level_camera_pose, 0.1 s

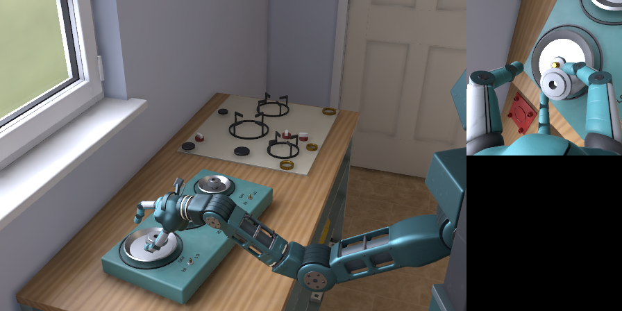R -219 873 1138, -57 76 30, 68 64 -34, 69, tips 0 -47 153, 38 22 153, -33 19 153. Base. Camera 1004, 0 49 87, 100 1 0
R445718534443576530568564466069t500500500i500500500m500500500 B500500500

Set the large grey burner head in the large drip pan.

R441720540445578530570562466054i496498499m505497499
